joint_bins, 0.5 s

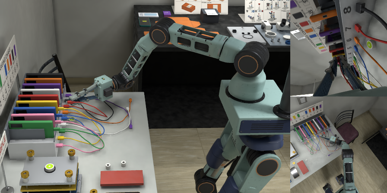R joints 31 81 -7 72 110 86 118, 700 -153 124, 79 61 -1, -1 0 -100, 12. Torso joints 420. Base. Camera 532 1285 1041, -8 -84 -53, -100 7 4

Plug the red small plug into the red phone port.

127 133 130 118 128 124 133 0 128 128 128 128
